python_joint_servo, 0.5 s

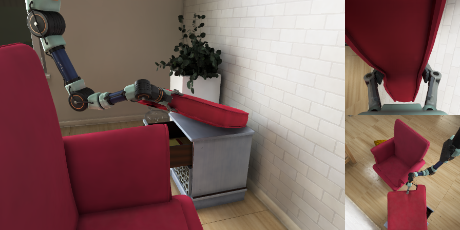R joints 31 16 93 53 -70 34, 563 -131 707, 82 39 -42, 38 17 91, 70. Torso joints 25. Base. Camera 179 -1278 1071, 28 90 -34, 96 -29 1
arm.servo_j([0.536, 0.288, 1.625, 0.926, -1.224, 0.599])
arm.gripper.move(0.070)
torso.move(0.025)
base.move(0.000, 0.000, 0.000)

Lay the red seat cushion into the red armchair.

arm.servo_j([0.495, 0.516, 1.722, 0.720, -1.538, 0.902])
arm.gripper.move(0.059)
